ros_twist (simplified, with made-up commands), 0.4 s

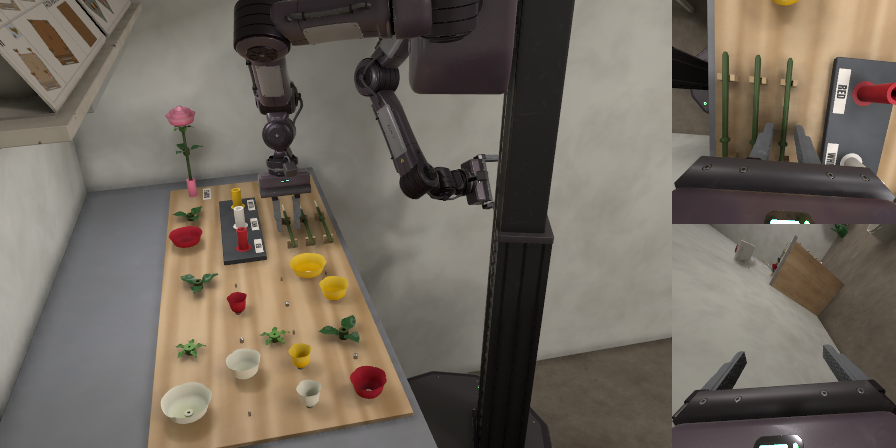R -102 -291 883, -82 -55 -18, -21 57 -79, 110. L 404 54 910, -6 17 -98, 94 35 0, 30. Base. Camera 71 1252 1552, 16 -87 -46, -99 -16 -4

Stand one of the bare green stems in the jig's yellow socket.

right_twist: {linear: {x: 0.000, y: 0.000, z: 0.000}, angular: {x: 0.00, y: 0.00, z: 0.00}}
right_gripper: {position: 0.110}
left_twist: {linear: {x: 0.000, y: 0.000, z: -0.002}, angular: {x: 0.00, y: 0.01, z: 0.00}}
left_gripper: {position: 0.000}
cmd_vel: {linear: {x: 0.000, y: 0.000}, angular: {z: 0.000}}
